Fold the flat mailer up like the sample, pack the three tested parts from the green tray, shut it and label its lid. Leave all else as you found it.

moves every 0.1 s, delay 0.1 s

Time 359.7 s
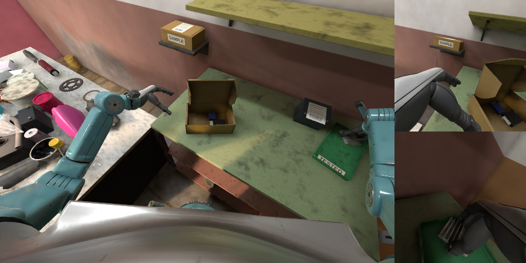C557 R672626327505597524599499484051t515510625i521576625m504575625e607579256 L465599354578562504504502400096t515512623i521399626m504394625e399594264 E504557

Rt501520498i500488498m500494499
R500500499
R500498499t501520498i499487498m500492499
R499490498t501519497
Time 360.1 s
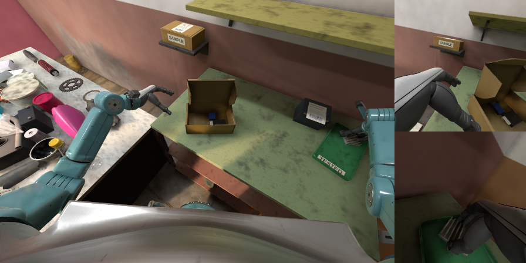C557 R672626327504597524599500484047t515513624i521574625m504575625e607579256 L465599354578562504504502400096t515512623i521399626m504394625e399594264 E504557

R498480497
R497473495
R496473493
R497480494
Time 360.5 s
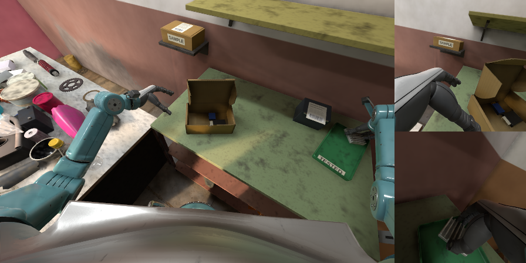C557 R671619325504597524599500484047t515512624i521574625m504574625e608579254 L465599354578562504504502400096t515512623i521399626m504394625e399594264 E504557

R498489496
hold
hold
hold
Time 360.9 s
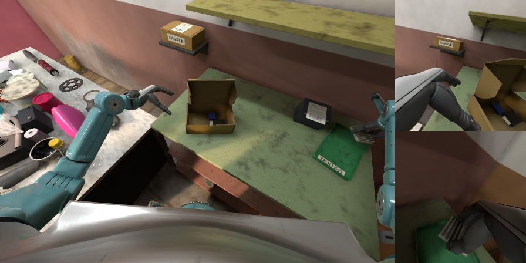C557 R670614323504597524599500484047t515512624i521574625m504574625e609579251 L465599354578562504504502400096t515512623i521399626m504394625e399594264 E504557

hold
hold
hold
R500499500
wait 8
Rt500520497
hold
hold
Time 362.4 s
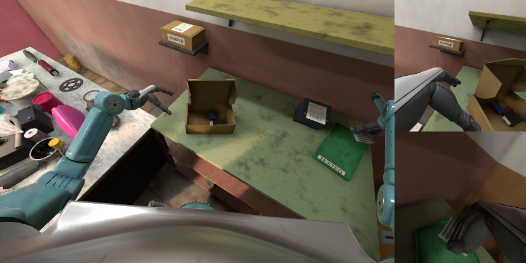C557 R670614324504597524599500484047t515512624i521574625m504574625e609579251 L465599354578562504504502400096t515512623i521399626m504394625e399594264 E504557

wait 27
Rt502520497
hold
hold
hold
hold
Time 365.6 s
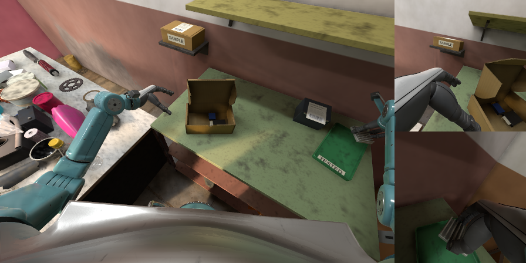C557 R670614324504597524599500484047t515513624i521574625m504574626e609579251 L465599354578562504504502400096t515512623i521399626m504394625e399594264 E504557

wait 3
R498497498500499500500
R494494495500496500500e505500488
R483487489500490500500
R472481484500485501500
R463479485500483501500
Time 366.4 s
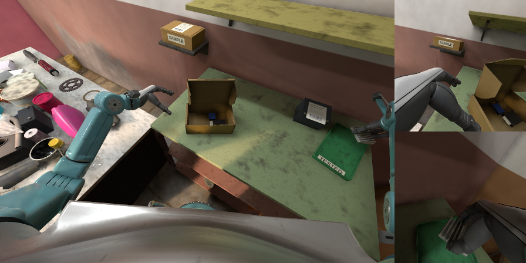C557 R665610320502597525600500494047t515513624i521574625m504574626e611580242 L465599354578562504504502400096t515512623i521399626m504394625e399594264 E504557

R457481490499481501500
R453485495499480501500
R452488500499481501500
R451492504499481501500e498503490
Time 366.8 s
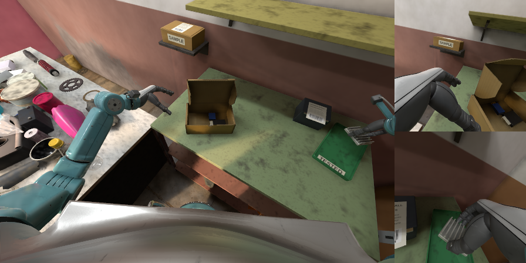C557 R649603317496597524598500518047t515513624i521574625m504574626e611582233 L465599354578562504504502400096t515512623i521399626m504394625e399594264 E504557

R451493508500480501500e499501495
R451494511500480501500e499501501
R452495514500481501500
R453496517500481501500
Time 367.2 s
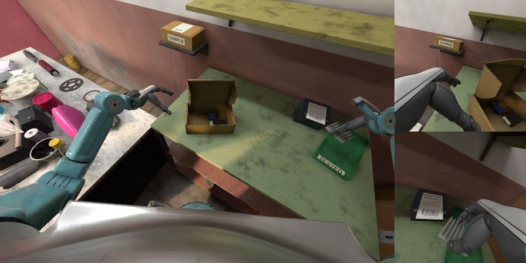C557 R628600320489597521590501544047t515513624i521574625m504574626e610583231 L465599354578562504504502400096t515512623i521399626m504394625e399594264 E504557

R454496519499481501500
R454496521499481501500
R455496522500481501500
R456497523500481501500
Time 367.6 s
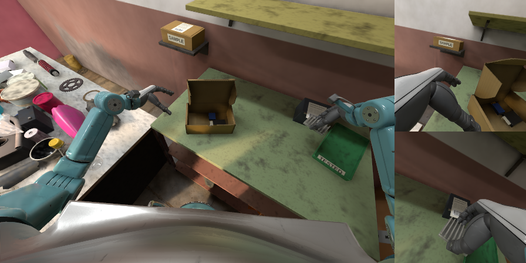C557 R605598329482597515571502570047t515513624i521574625m504574626e608584240 L465599354578562504504502400096t515512623i521399626m504394625e399594264 E504557

R456497524500480501500
R456497524500480500500
R456497524500481501500
R456497523500481501500
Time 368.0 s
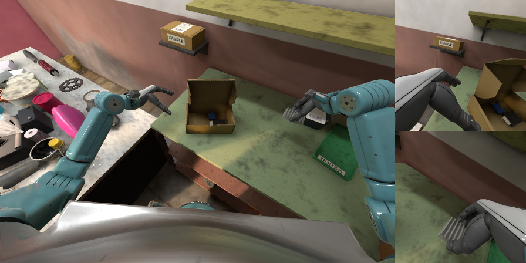C557 R586597338479597509548503588047t515513624i521574625m504574626e604584252 L465599354578562504504502400096t515512623i521399626m504394625e399594264 E504557

R455497521500481501500
R454497519500481501500
R452497516500481501500
R451497513501482500500
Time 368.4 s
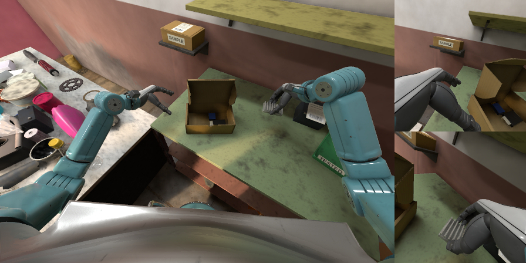C557 R567596347476597502522504598047t515513624i521574625m504574626e597583264 L465599354578562504504502400096t515512623i521399626m504394625e399594264 E504557

R451498510501483500500
R456498506500487501500
R463498503500493501500
R472499501500497500500
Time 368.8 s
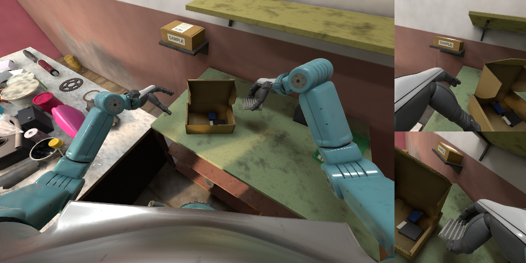C557 R549596350476597497501503600047t515513624i521574625m504574626e590583271 L465599354578562504504502400096t515512623i521399626m504394625e399594264 E504557

R481500499500499500500
R488500498
R491501495
R496503487
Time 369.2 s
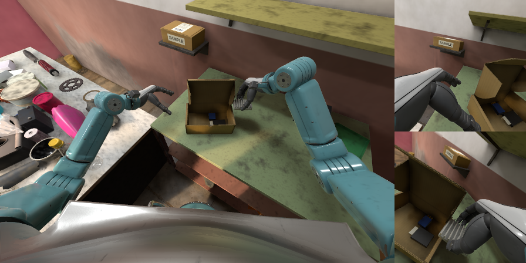C557 R540595350476597496499503600047t515513624i520574625m504574626e585584274 L465599354578562504504502400096t515512623i521399626m504394625e399594264 E504557

R500505478
R499508471
R495510470
R495508478
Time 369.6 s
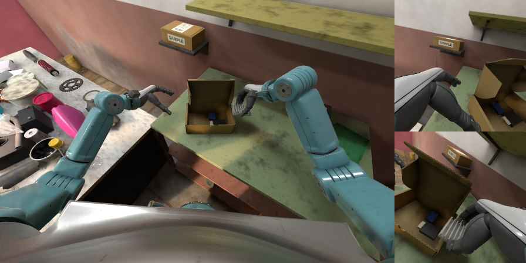C557 R538598340476597497499503600047t515513624i520574625m504574626e588588266 L465599354578562504504502400096t515512623i521399626m504394625e399594264 E504557

R497504489
R499501496
hold
hold
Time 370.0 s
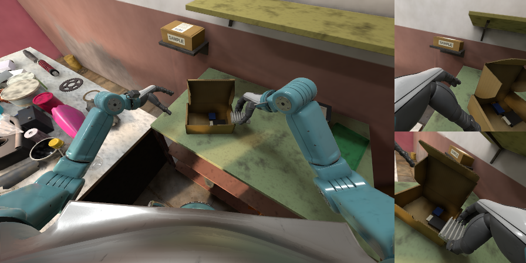C557 R537600336476597497499503600047t515513624i520574625m504574626e588590264 L465599354578562504504502400096t515512623i521399626m504394625e399594264 E504557

hold
Ri500488497m500492497
hold
hold
hold
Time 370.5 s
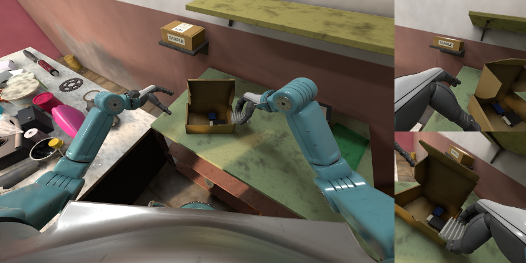C557 R537600336476597497499503600046t515512624i521573625m504574625e588589264 L465599354578562504504502400096t515512623i521399626m504394625e399594264 E504557

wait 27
R497501498
R492501496
R478502493
R465503492
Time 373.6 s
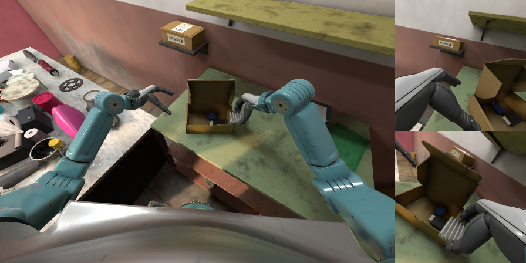C557 R534600335476597497499503600046t515512624i521573625m504574625e588590264 L465599354578562504504502400096t515512623i521399626m504394625e399594264 E504557

R457503498
R454501506
R456500513
R459501518e470493521
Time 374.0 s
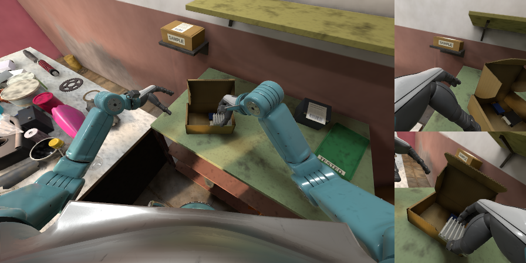C557 R516601335476597496499503600046t515512624i521573625m504574625e576592269 L465599354578562504504502400096t515512623i521399626m504394625e399594264 E504557

R464505521e480488522
R469511522e484488519
R477520520e486495509
R484527516
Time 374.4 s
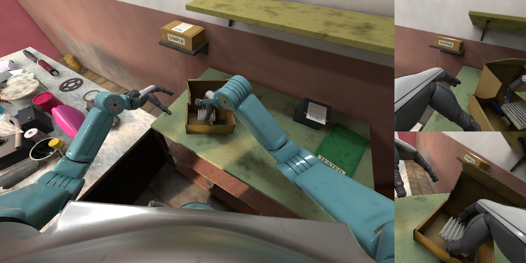C557 R500606345476597496499504600046t515512624i521573625m504574625e564588278 L465599354578562504504502400096t515512623i521399626m504394625e399594264 E504557

R491532510t500520497i500489498
R496533505
R499530502
R500525501
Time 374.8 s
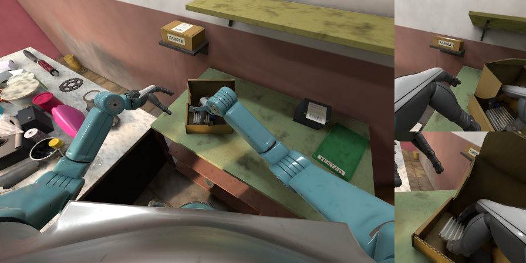C557 R498620348476597496499504600046t514512624i521573625m504574625e561590276 L465599354578562504504502400096t515512623i521399626m504394625e399594264 E504557

R501518500
R501512500
R500508500
hold
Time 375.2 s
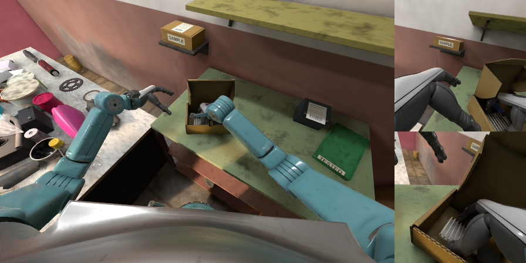C557 R498625348476597496499503600046t514512624i521573625m504574625e561592274 L465599354578562504504502400096t515512623i521399626m504394625e399594264 E504557

hold
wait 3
R501499500
hold
hold
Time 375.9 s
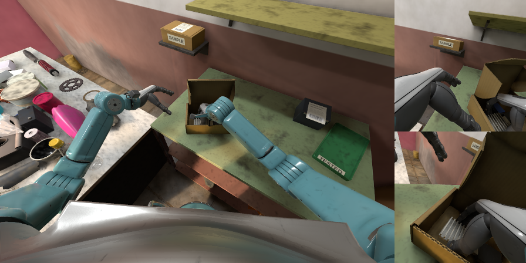C557 R498626348476597497499503600046t514512624i521573625m504574625e561592274 L465599354578562504504502400096t515512623i521399626m504394625e399594264 E504557

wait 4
Rt502520497
hold
hold
hold
Rt501516498i500491498m501494498
Rt500506500i500496500m500498500
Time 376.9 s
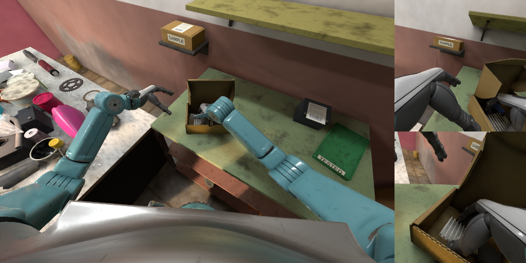C557 R498626348476597497499503600046t515512624i521573625m504574625e561592274 L465599354578562504504502400096t515512623i521399626m504394625e399594264 E504557

Rt500499500i500501500m500501500
Rt500499500i500501500
Rt500499500i500502500m500502500
Rt500498500i500502500m500502500
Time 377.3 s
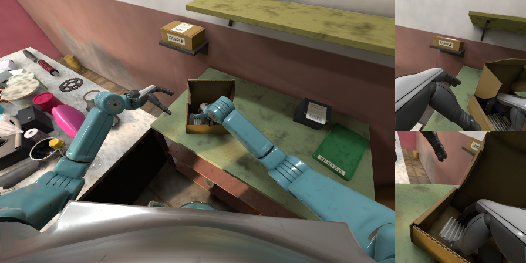C557 R498626348476597497499503600050t515510625i521575625m504576625e561592274 L465599354578562504504502400096t515512623i521399626m504394625e399594264 E504557

R500500500t500496500i500506500m500506500
Ri500508500m500507500
Rt501500500
Rt500502500
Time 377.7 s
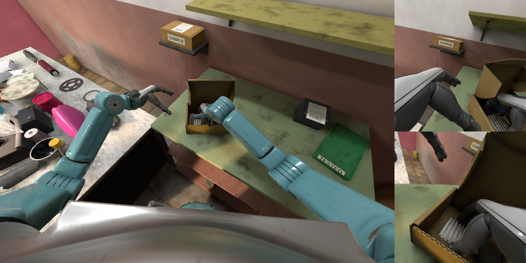C557 R498626348476597497499503600059t515507625i521581625m504581625e561592274 L465599354578562504504502400096t515512623i521399626m504394625e399594264 E504557

hold
R500499500t500502500
R500497499
R500491499
R500485499
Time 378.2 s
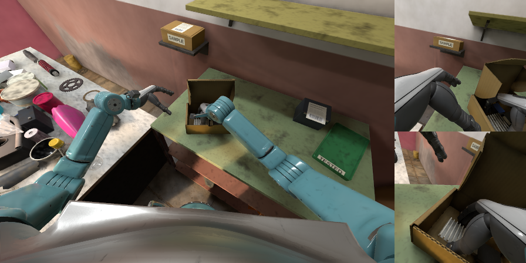C557 R498625348476597497499503600059t515509625i521584625m504583625e561592274 L465599354578562504504502400096t515512623i521399626m504394625e399594264 E504557

R500473499
R500462499
R500455495501499501500e504489512 L500502501500501500500
R499454489503497503500e512488511 L501505502500503501500
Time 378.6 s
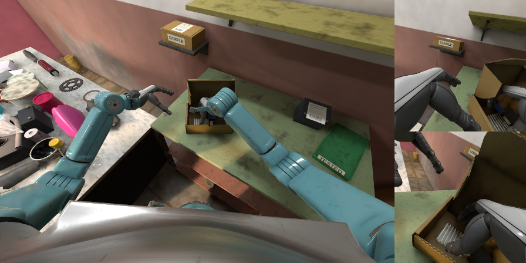C557 R498612347476597497499503600059t515510625i521584625m504583625e562588278 L465599354578562504504502400096t515512623i521399626m504394625e399594265 E504557

R500457479507494505500e523491505 L504512504501508503500
R500460470510492507500e526498495 L506520507501513506500
R499458474511491509500e521500494 L508526509500515507500
R498454485511490509500 L508527510500517507500
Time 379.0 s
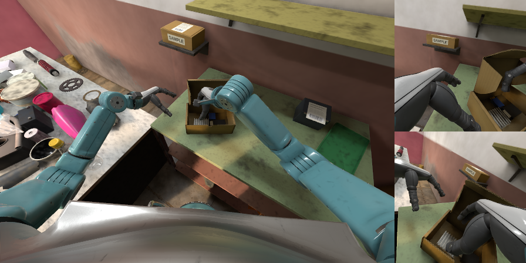C557 R497595339469595504491493599059t515510625i521584625m504584625e569586278 L466604355576565496493503400096t515512623i521399626m504394625e400592268 E504557

R498450496511489509500 L509527510500517507500
R498449505512490509500 L511525510500517507500
R498454515510491509500 L519519509500516504500
R497462526508491508500 L525512507500515500500
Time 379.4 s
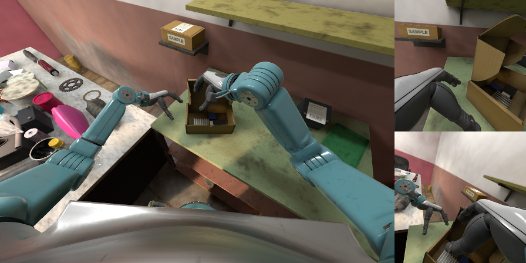C557 R496572338454587516478472593059t515510625i521584625m504584625e574582281 L471617359564573476465500406096t515512623i521399626m504394625e409587282 E504557

R496478538501494504500 L527507502499511498500
R496493547493497500500 L525503498499507498500
R495503551489499498500e488464527 L516501497500504499500
R495507549489500497500e487462525 L507501497
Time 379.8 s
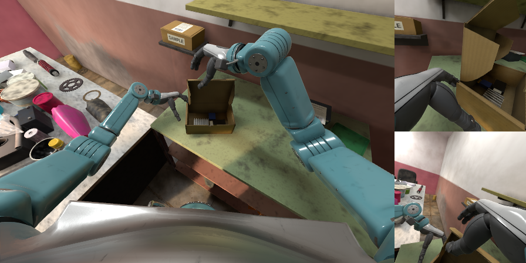C557 R494564354449586509472473592059t515510625i521584625m504584625e570570291 L481619359562571466451500413096t515512623i521399626m504394625e417586287 E504557

R498505536492501497500
R498503520495501498500
R499503508 L500500500
hold
